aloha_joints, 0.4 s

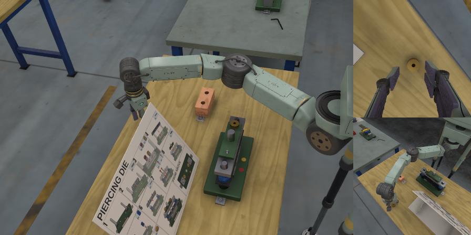R joints 32 97 -87 57 -85 97 -22, 884 -41 51, -1 0 -100, 74 -68 -1, 50. Torso joints 591. Base. Camera 392 777 1048, 27 -63 -73, -95 -30 -8
[0.563, 1.696, -1.523, 0.991, -1.485, 1.686, -0.392, 0.42, 0.591, 0.000, 0.000, 0.000]

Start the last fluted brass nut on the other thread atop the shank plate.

[0.555, 1.687, -1.530, 0.978, -1.497, 1.668, -0.398, 0.42, 0.591, 0.000, 0.000, 0.000]
